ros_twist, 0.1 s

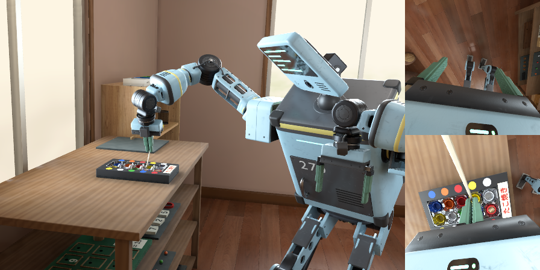R 342 -631 106, -30 -18 -94, -52 86 0, 4. L 373 144 132, 1 0 -100, 0 -100 0, 110. Base. Camera 1349 484 453, -75 -63 -19, -65 76 4

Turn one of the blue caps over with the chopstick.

right_twist: {linear: {x: 0.046, y: -0.121, z: 0.010}, angular: {x: 0.16, y: -0.30, z: 0.00}}
right_gripper: {position: 0.000}
left_twist: {linear: {x: 0.000, y: 0.000, z: 0.000}, angular: {x: 0.00, y: 0.00, z: 0.00}}
left_gripper: {position: 0.110}
cmd_vel: {linear: {x: 0.000, y: 0.000}, angular: {z: 0.00}}
